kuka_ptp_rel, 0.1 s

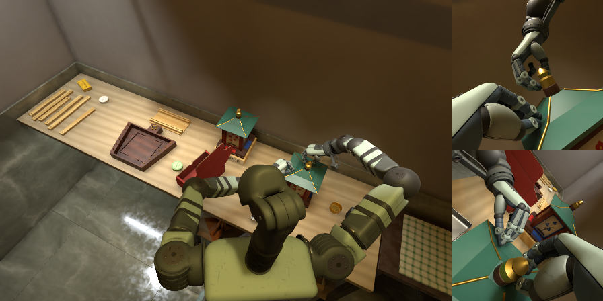R joints 132 52 23 86 17 -39 -94, 534 -327 235, -2 3 -100, 56 83 1, 7, tips 9 29 102, 19 49 104, 5 49 103, -9 34 50. L joints 75 -4 60 65 -30 9 -71, 526 -258 192, 16 -78 -60, -54 44 -71, 0, tips 14 -38 104, 20 -43 106, 6 -39 104, -8 -35 51. Torso joints 827. Base. Camera -133 113 1204, 61 -6 -79, -6 -100 3

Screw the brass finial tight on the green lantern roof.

R: PTP_REL {A1 1.65, A2 1.21, A3 0.43, A4 4.13, A5 2.53, A6 8.17, A7 7.90}
R: GRIP(8.5)
R: SET_thumb({thumb_x -3.3, thumb_y -3.0, thumb_z 0.7})
R: SET_index({index_x 0.6, index_y 2.6, index_z 0.5})
R: SET_ring({ring_x 0.0, ring_y 0.0, ring_z 1.3})
L: PTP_REL {A1 -0.01, A2 0.02, A3 0.00, A4 -0.06, A5 -0.01, A6 -0.07, A7 0.04}
